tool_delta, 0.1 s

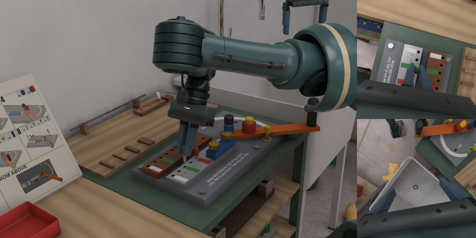R 375 317 1302, 0 100 0, -97 0 -26, 110. L -10 516 919, -24 92 -31, -79 0 61, 12. Base. Camera 581, -2 42 91, 100 5 0

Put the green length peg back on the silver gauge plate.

R500500500 L497500507500500500488 B500500500
